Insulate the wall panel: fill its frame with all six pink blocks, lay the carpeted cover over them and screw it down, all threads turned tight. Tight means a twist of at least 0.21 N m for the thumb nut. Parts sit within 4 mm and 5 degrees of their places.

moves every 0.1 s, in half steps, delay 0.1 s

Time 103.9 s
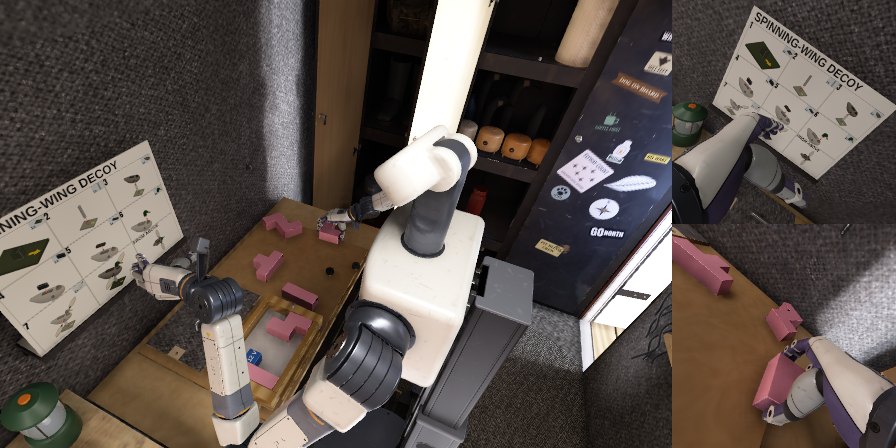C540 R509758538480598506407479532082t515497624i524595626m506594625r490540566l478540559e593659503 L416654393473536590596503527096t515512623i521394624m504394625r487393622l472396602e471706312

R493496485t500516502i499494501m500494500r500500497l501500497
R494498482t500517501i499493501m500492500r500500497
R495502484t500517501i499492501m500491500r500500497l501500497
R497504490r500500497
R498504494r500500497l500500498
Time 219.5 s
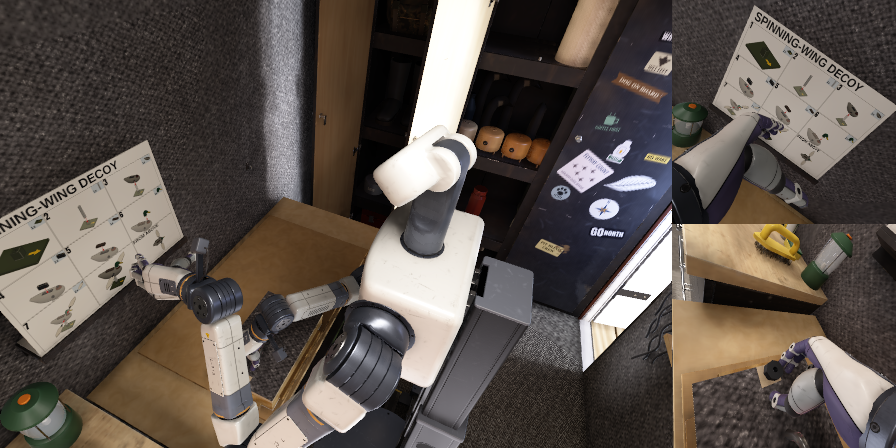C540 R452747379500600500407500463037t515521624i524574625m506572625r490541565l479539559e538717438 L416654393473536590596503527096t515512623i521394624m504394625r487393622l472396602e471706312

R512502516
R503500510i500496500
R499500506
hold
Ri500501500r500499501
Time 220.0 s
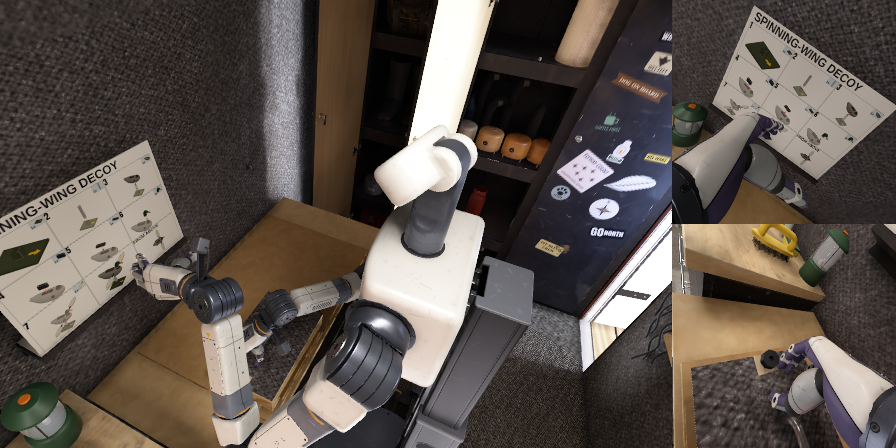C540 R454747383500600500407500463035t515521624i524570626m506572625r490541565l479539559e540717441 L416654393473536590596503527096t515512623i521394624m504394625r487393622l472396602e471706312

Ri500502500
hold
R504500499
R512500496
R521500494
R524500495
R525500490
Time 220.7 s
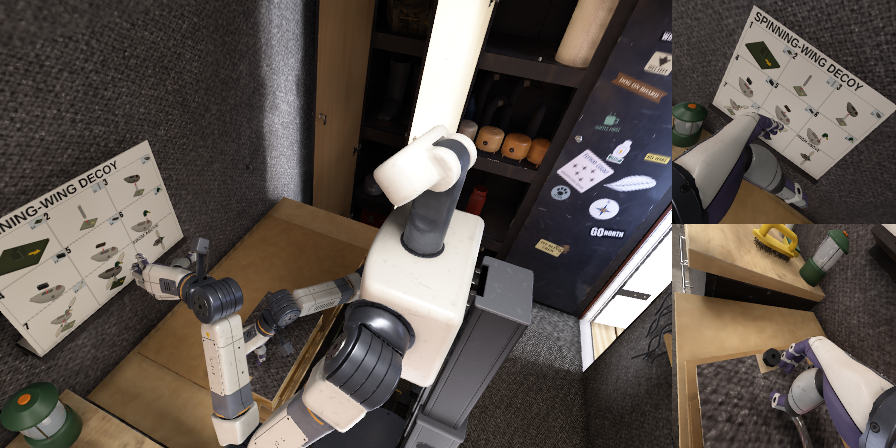C540 R456747383500600500407500464037t515521624i523574626m506572625r490540566l479539559e542717441 L416654393473536590596503527096t515512623i521394624m504394625r487393622l472396602e471706312

R527500482
R525500473
R520500464
R515502463i503504500
R510502464i503507501
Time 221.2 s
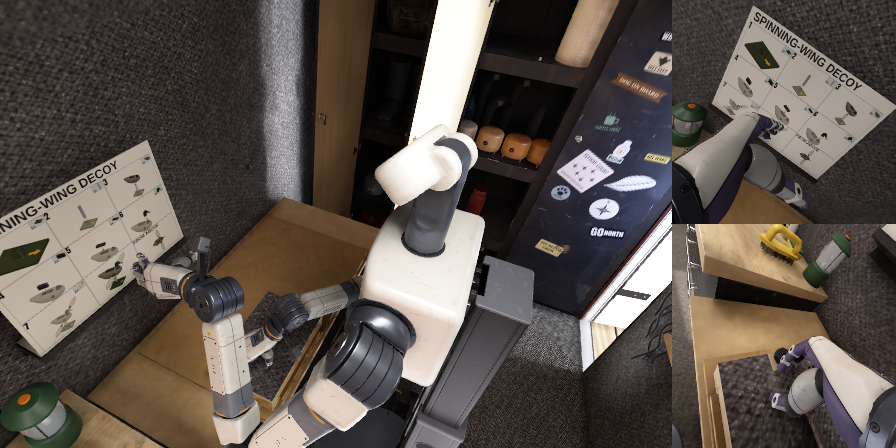C540 R461746380500600500407500464032t515521624i522566624m505571625r490540566l479539559e545718439 L416654393473536589596503527096t515512623i521394624m504394625r487393622l472396602e471706312

R508504461i503508501
R504506459500496497500i502508501m502507502
R495508464i500503500m502511503
R486508468i498499500m502514505
R485508477m502516505
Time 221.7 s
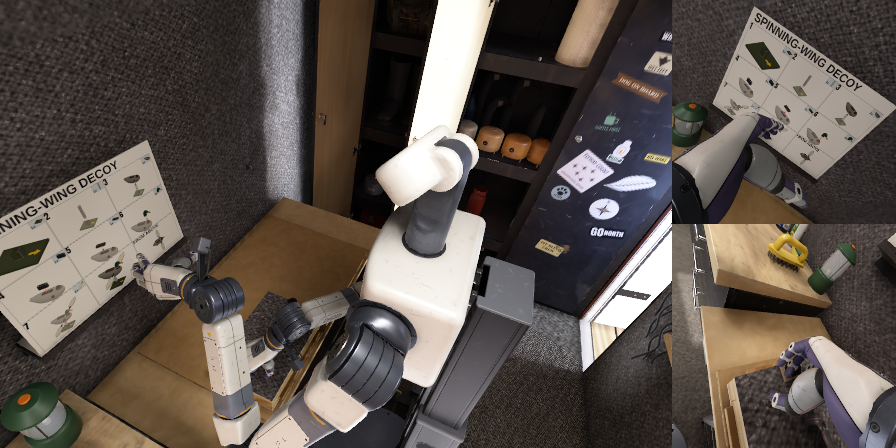C540 R462746372499600500407499463033t515521624i525574625m506564622r490540566l479539559e545719435 L416654393473536589596503528096t515512623i521394624m504394625r487393622l472396602e471706312

R491508482m502516505
R489504486m501510502
R478500491m499498499
R465498504m498493498
R457500520
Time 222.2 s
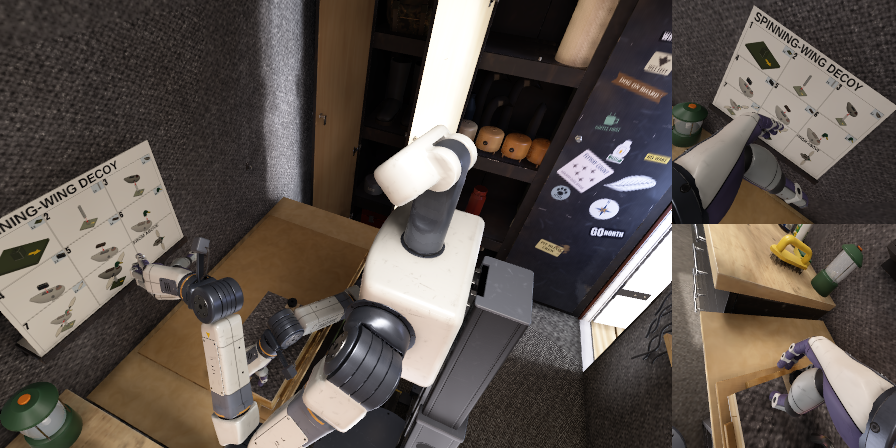C540 R458747368500600500407500463039t515521624i523573625m507578626r490540566l479539559e541718430 L416654393473536589596503527096t515512623i521394624m504394625r487393622l472396602e471706312

R462500529m499496499
R475500530m500498500
R490500523500480500500
R499500511500446500500
R498500504500416500500
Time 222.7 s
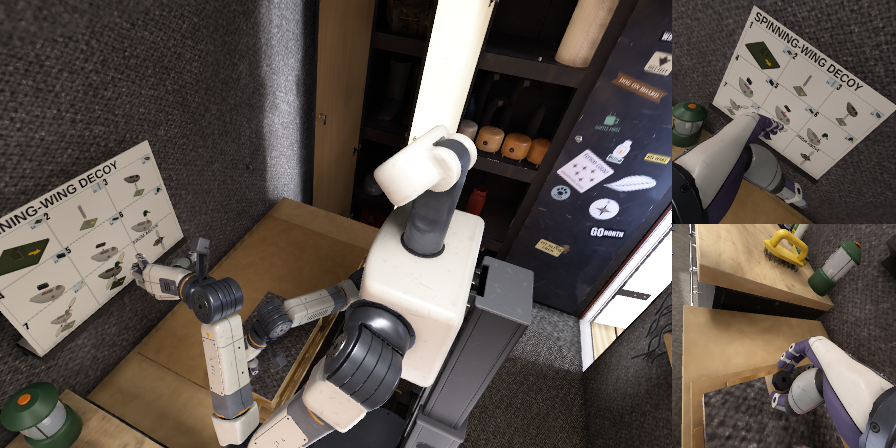C540 R452747374501600500410501455036t515521624i523573625m506572625r490540566l479539559e536716434 L416654393473536590596503527096t515512623i521394624m504394625r487393622l472396602e471706312

R498500501500404500500
R498500501498400501500
R500500500498400501500
R500500500499400498500
R502498499499400498500
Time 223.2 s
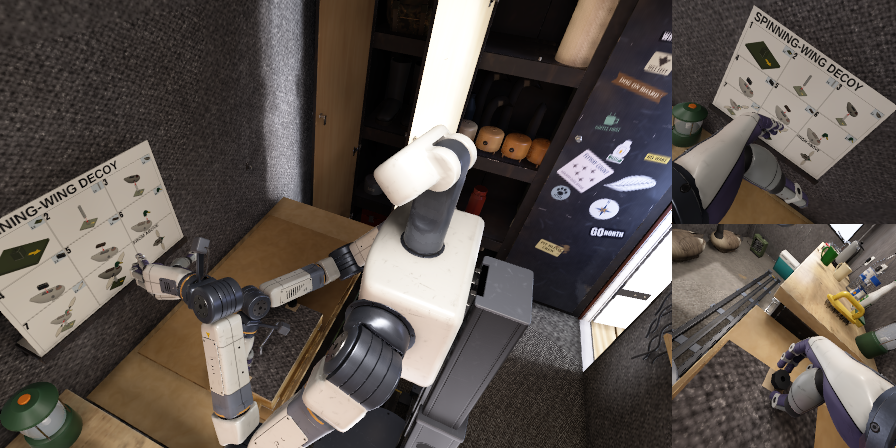C540 R451747374499600501469501405036t515521624i523573625m506572625r490540566l479539559e521706448 L416654393473536589596503528096t515512623i521394624m504394625r487393622l472396602e471706312

R500498497499400498500
R500500497499400498500e418436465
R499500498500420500500e428438472
R498498501500454500500
hold
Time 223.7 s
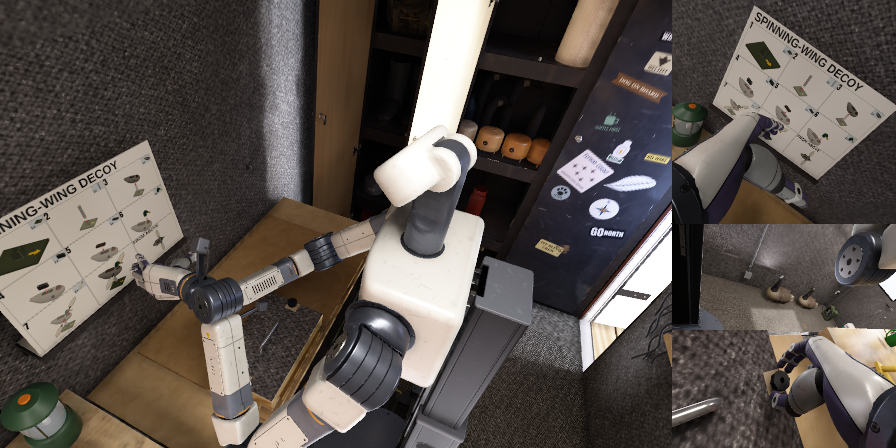C540 R451747374500600500542501409036t515521624i523573625m506572625r490540566l479539559e502693443 L416654393473536589596503528096t515512623i521394624m504394625r487393622l472396602e471706312

R503500500
hold
hold
hold
hold
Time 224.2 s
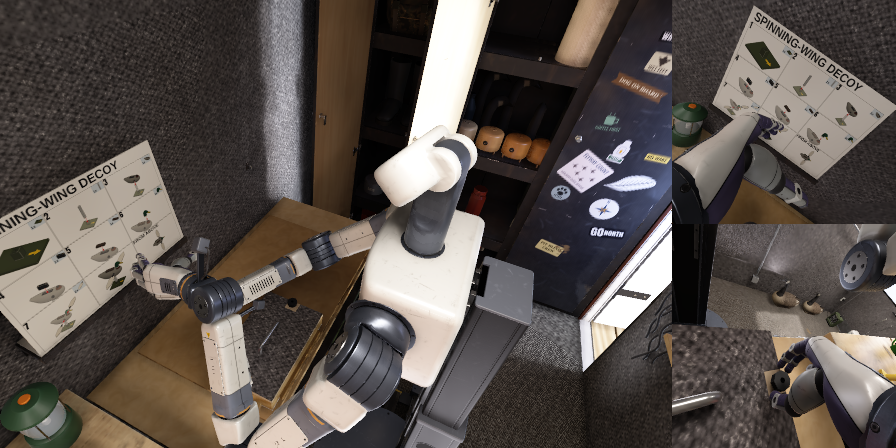C540 R451747374500600500545500411036t515521624i523573625m506572625r490540566l479539559e501691443 L416654393473536590596503527096t515512623i521394624m504394625r487393622l472396602e471706312

R500502500
hold
hold
R499500498
hold
hold
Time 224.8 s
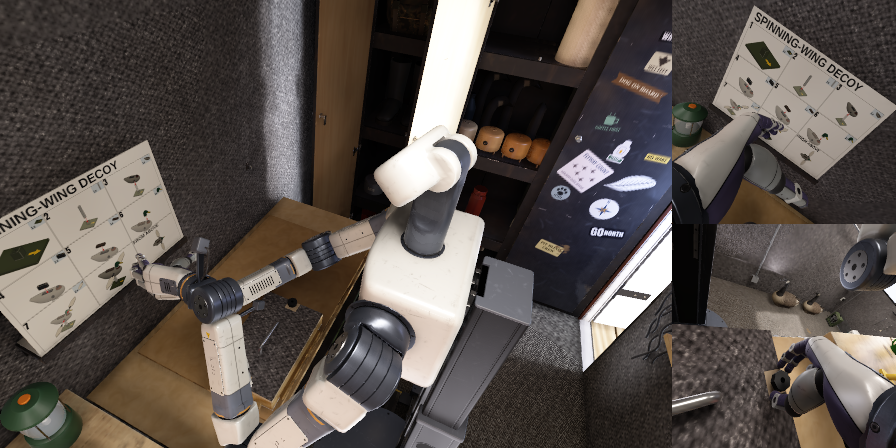C540 R451747374500600500545500411036t515521624i523573625m506572625r490540566l479539559e501691443 L416654393473536589596503527096t515512623i521394624m504394625r487393622l472396602e471706312

Re493486510
Re482472519
Re477462523
Ri500499500m500499500e477462520
R500498500500506500500t500504500i500495500m500495500e486472518
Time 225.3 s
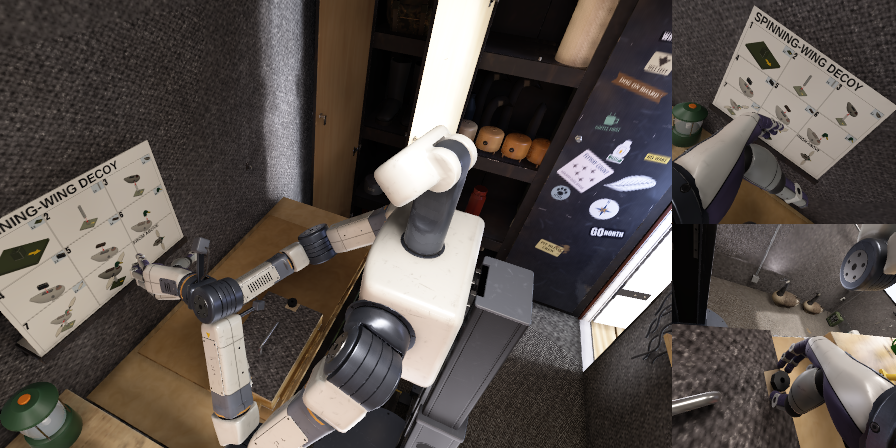C540 R451747374500600500545500411036t515521624i523573625m506572625r490540566l479539559e498687445 L416654393473536589596503528096t515512623i521394624m504394625r487393622l472396602e471706312

R500498500500512500500m500495500e497488520
R500498500497518500500t500504500i500495500m500495500
R500500500497520500500t500501500i500495500m500495500
R500500500500522500500t500499500i500495500m500495500
R500500500500524500500i500495500m500497500
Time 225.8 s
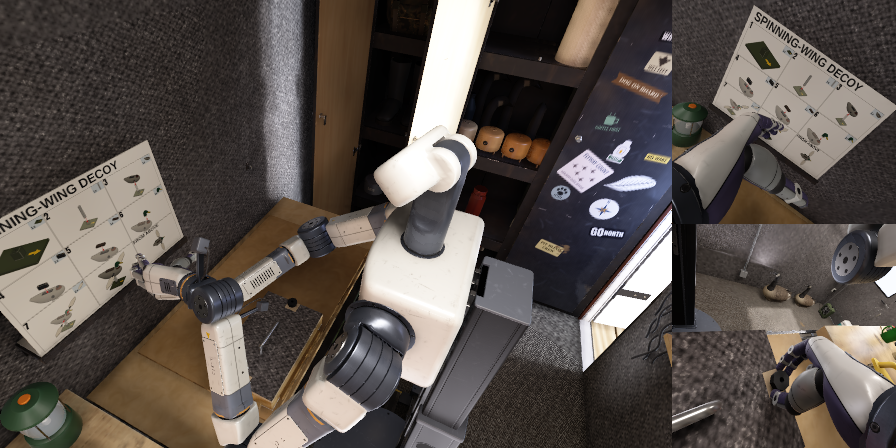C540 R451747374500600500534500406027t514524624i524565625m506565626r490540566l479539559e497684449 L416654393473536590596503527096t515512623i521394624m504394625r487393622l472396602e471706312

R500500500500544500500t501508499i500498499m500497498r500500499e520504535
R500502503500574500500t502520496i499494498m500493497r500500497l500501498e527500558
R500500503500588500500t503523494i499493497m499491496l501500497
R500500500498584501500i498491497m499490496r500500497l501500497
R502500499498574501500t504522493i498489496m499488495r500500497l501501498
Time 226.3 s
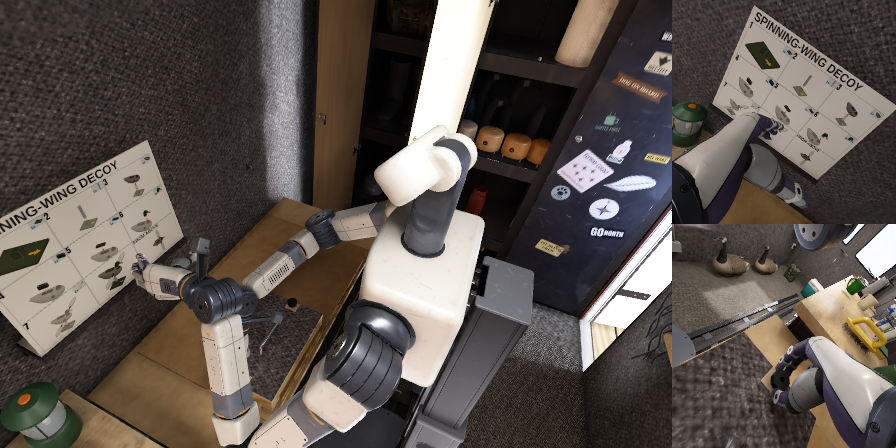C540 R451747374500600500485500401023t514526624i524565625m506565625r490540563l479539557e502685459 L416654393473536590596503527096t515512623i521394624m504394625r487393622l472396602e471706312

R502500499500570500500t504523492i498488496m500487494r500500497l500500498
R499500498499568498500r500500497l500500498
R499500498499570498500t506526491i498488496m500486494r500500497l500500498
R500498500500570500500l500501498
R498498501500570500500t508527491r499501498l500501498
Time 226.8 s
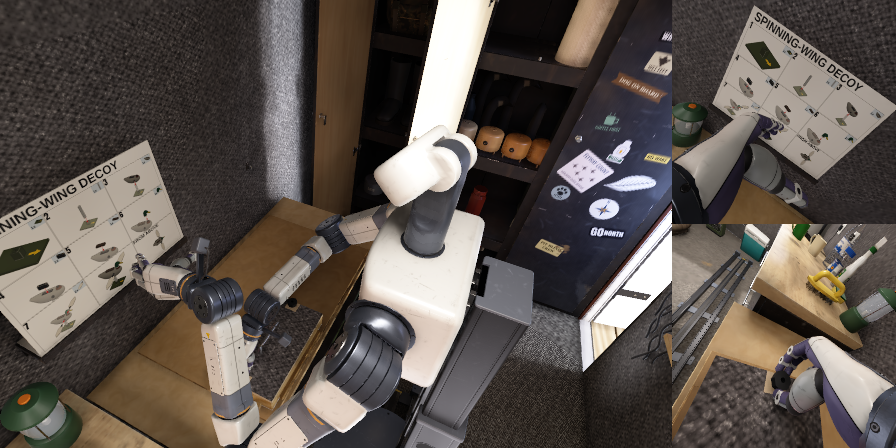C540 R451747374500600500433500426022t511526624i524563625m507565625r491540559l479540554e510692462 L416654393473536590596503527096t515512623i521394624m504394625r487393622l472396602e471706312

R498498501500562500500m498485493l500501498
R497498502501546502500
R498498504501532502500t511526492m499484493r500501499l500501499
R498498504501526502500
R500500503500524500500
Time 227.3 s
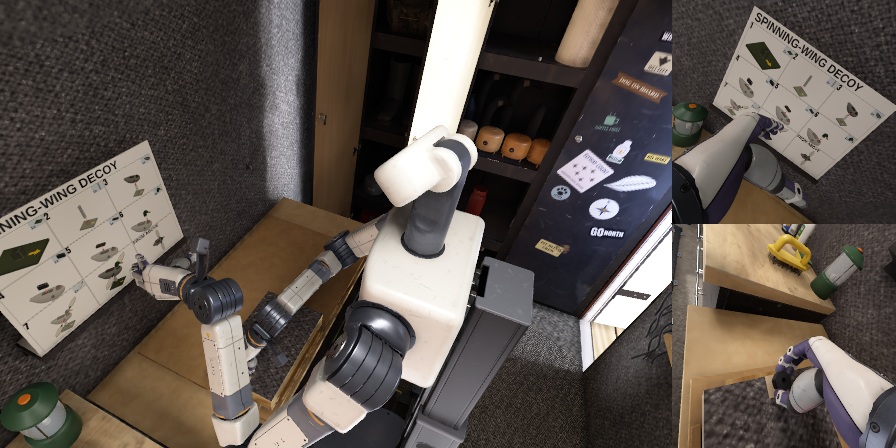C540 R451747373500600500409500457022t510527623i524562624m507566625r490541557l478541551e517701455 L416654393473536590596503527096t515512623i521394624m504394625r487393622l472396602e471706312

R500500500500496500500t512525492m498483493r500501499
hold
R500500503t513525491r500502499
hold
hold
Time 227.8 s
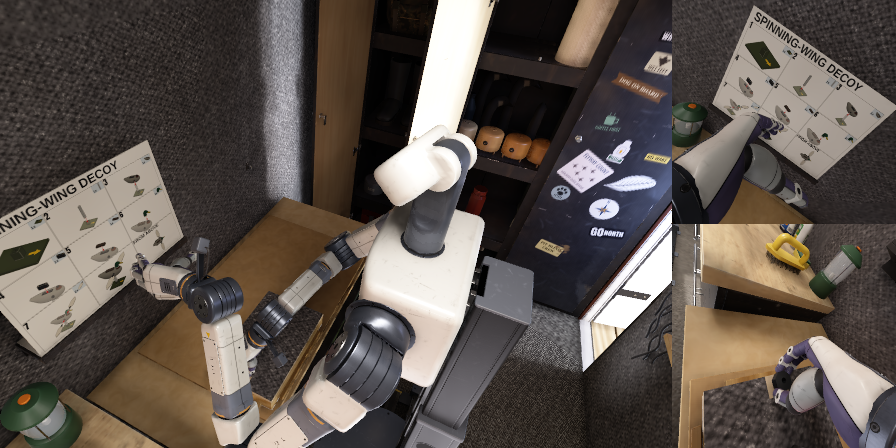C540 R451747373500600500410499457021t512527624i524562624m507566625r490543556l478542551e518702455 L416654393473536589596503527096t515512623i521394624m504394625r487393622l472396602e471706312

hold
R500500500500508500500
R500500500500514500500
hold
hold
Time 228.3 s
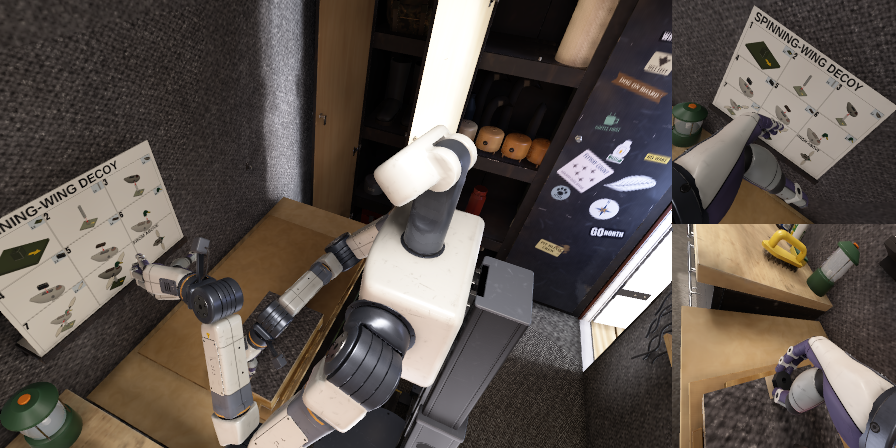C540 R451747373500600500408499461021t513527624i524562624m507566625r490543556l478542551e518702454 L416654393473536590596503527096t515512623i521394624m504394625r487393622l472396602e471706312

hold
Rt511525491
hold
Rt506513497i499495499m499491497
R498498501t499500500i500499500m500499500
R500496503t500498500i500502500m500502500
Rt500496500i500504500m500504500
R501490502t501491500i500512500m500510499r500499502l500499501
R500480500t502483500i501522500m500517499r500497503l500500503
R501454502500504500500t502487500i499519500m500513500r500499505l500499503
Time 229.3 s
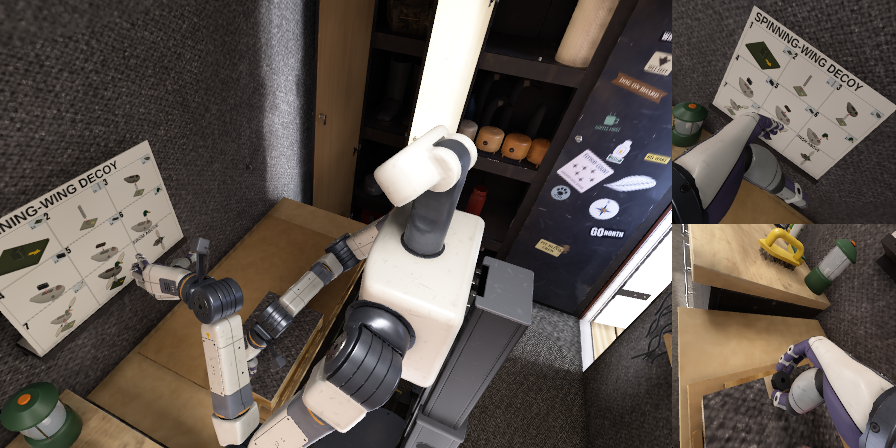C540 R451746374500600500407500462033t513522624i524568625m507572626r490543556l478541551e518703454 L416654393473536590596503527096t515512623i521394624m504394625r487393622l472396602e471706312

R503418508501508504500i499509500r500499503l501497504e483482511
R510396525500512510500l501498505e488480527
R519398554500514513500r500499505
R529420581498518514500
R537440600499520516500r500500504l500500502
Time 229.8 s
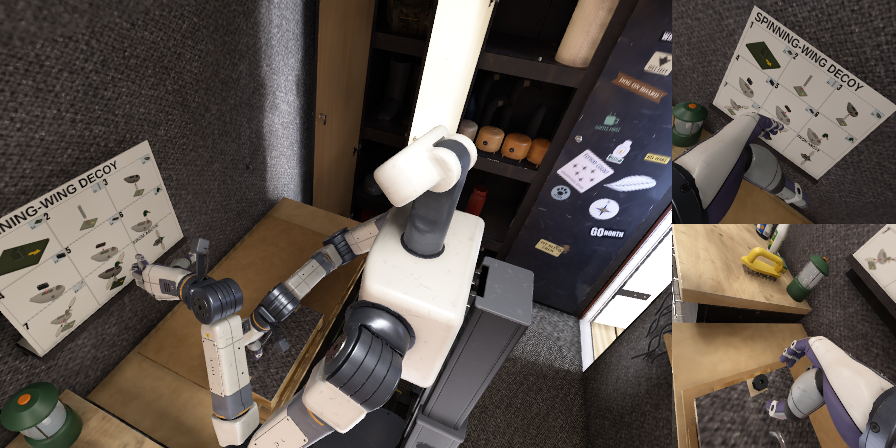C540 R453728378494600500405494469060t515509624i524585625m507585626r490540562l479539558e517699459 L416654393473536590596503527096t515512623i521394624m504394625r487393622l472396602e471706312

R541462610498520517500
R541470615498518517500e584484589
R541474615498518517500e592476591
R541474615498520517500e599468586
R540478608497518515500
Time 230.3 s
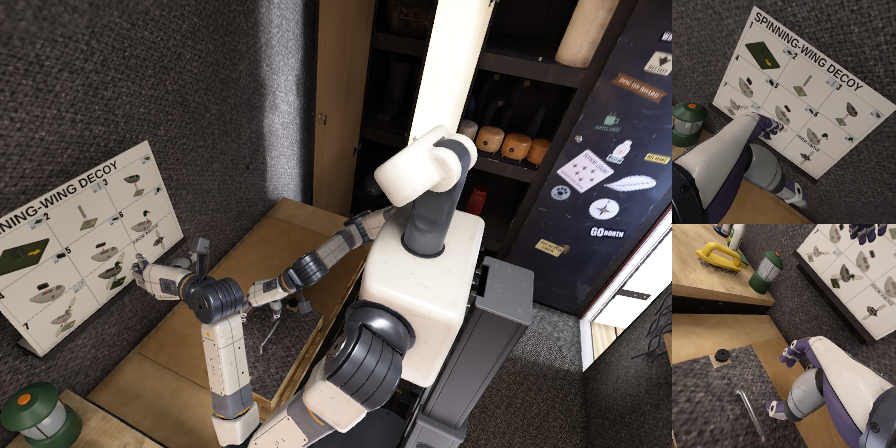C540 R461717404480598500403480485061t515509624i524585625m507585626r490540566l479539560e534696479 L416654393473536590596503527096t515512623i521394624m504394625r487393622l472396602e471706312

R536478599497516512500
R528482579497512510500
R519488558498510507500
R511494534499506506500
R504498515
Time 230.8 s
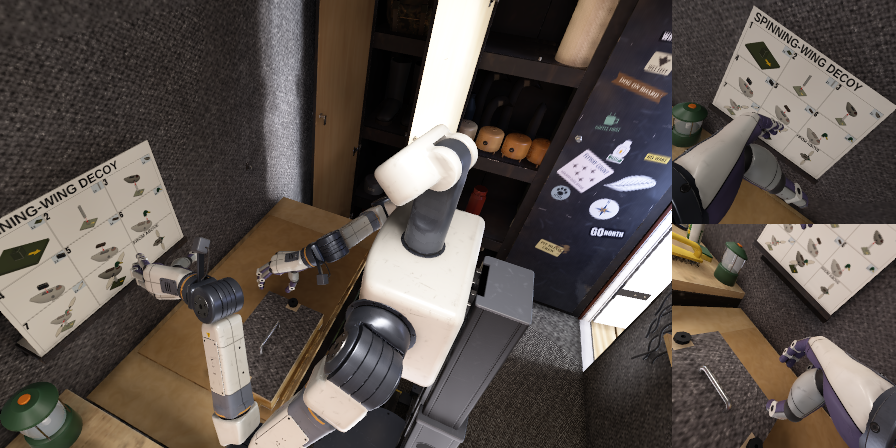C540 R469712426470595500405470497060t515509624i524585625m507585626r490540566l479539560e556688493 L416654393473536590596503527096t515512623i521394624m504394625r487393622l472396602e472706312

hold
hold
hold
hold
hold
